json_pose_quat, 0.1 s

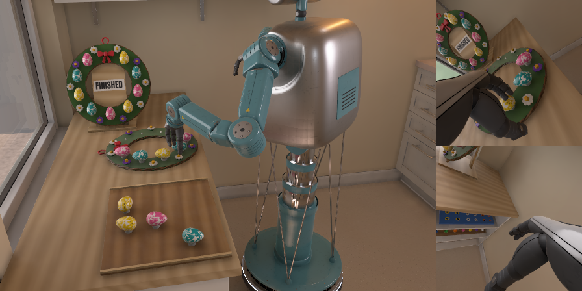R 442 -203 202, 0 0 -100, 100 0 0, 96, tips 15 -12 123, 21 106 124, 4 106 125. L 318 398 86, 0 -1 -100, -92 39 0, 62, tips 15 -8 125, 24 -85 126, 6 -85 126. Base. Camera -621 1267 719, 58 -69 -44, -77 -64 -1
{"right": {"position": [0.442, -0.203, 0.202], "rotation": [0.000, -0.707, -0.707, 0.000], "gripper": 0.096, "thumb": [0.015, -0.012, 0.123], "index": [0.021, 0.106, 0.124], "middle": [0.004, 0.106, 0.125]}, "left": {"position": [0.318, 0.398, 0.086], "rotation": [0.003, 0.552, -0.834, 0.003], "gripper": 0.062, "thumb": [0.015, -0.008, 0.125], "index": [0.024, -0.085, 0.126], "middle": [0.006, -0.085, 0.126]}, "base": [0.000, 0.000, 0.000]}

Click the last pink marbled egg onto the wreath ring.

{"left": {"position": [0.288, 0.441, 0.085], "rotation": [-0.001, 0.705, -0.709, 0.000], "thumb": [0.015, -0.009, 0.125], "middle": [0.006, -0.086, 0.126]}}
